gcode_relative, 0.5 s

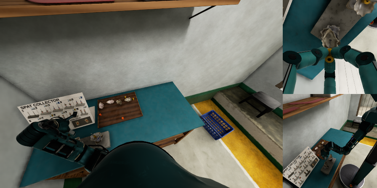R 318 396 249, 0 6 -100, -95 -31 -2, 7, tips 0 -12 151, 9 5 152, -11 7 152. Base. Camera 107 -7 826, 64 -6 -77, -10 -100 0

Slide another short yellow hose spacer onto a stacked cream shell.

G91 G1 X-13.3 Y17.8 Z0.7 A-0.5 B0.1 C2.4 S0.0
M100 (thumb) -1.0 0.0 -0.1
M100 (index) 0.0 1.0 0.0
